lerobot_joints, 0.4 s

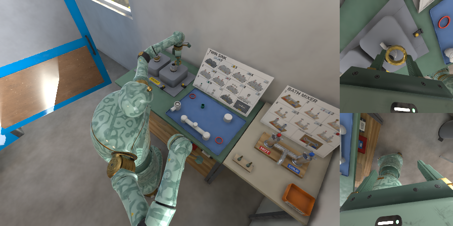R joints 137 50 -88 126 -98 123 -143, 366 -189 292, 0 0 -100, 0 -100 0, 110. L joints 112 103 -77 84 142 -143 39, 306 672 202, 0 -1 -100, 6 -100 1, 56. Torso joints 217. Base. Camera 367 -426 1067, -8 56 -83, 100 10 -3
{"right_j1.pos": 137.3, "right_j2.pos": 50.0, "right_j3.pos": -87.7, "right_j4.pos": 126.2, "right_j5.pos": -98.3, "right_j6.pos": 123.0, "right_j7.pos": -143.1, "right_grip.pos": 100, "left_j1.pos": 111.5, "left_j2.pos": 103.1, "left_j3.pos": -77.3, "left_j4.pos": 83.5, "left_j5.pos": 142.3, "left_j6.pos": -142.6, "left_j7.pos": 39.1, "left_grip.pos": 50, "t1.pos": 216.9, "forward.pos": 0.0, "left.pos": 0.0, "turn_left.pos": 0.0}

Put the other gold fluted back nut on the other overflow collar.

{"right_j1.pos": 137.3, "right_j2.pos": 50.0, "right_j3.pos": -87.8, "right_j4.pos": 126.2, "right_j5.pos": -98.3, "right_j6.pos": 123.0, "right_j7.pos": -143.2, "right_grip.pos": 100, "left_j1.pos": 111.3, "left_j2.pos": 102.4, "left_j3.pos": -76.7, "left_j4.pos": 81.4, "left_j5.pos": 141.1, "left_j6.pos": -142.5, "left_j7.pos": 39.2, "left_grip.pos": 43, "t1.pos": 217.0, "forward.pos": 0.0, "left.pos": 0.0, "turn_left.pos": 0.0}
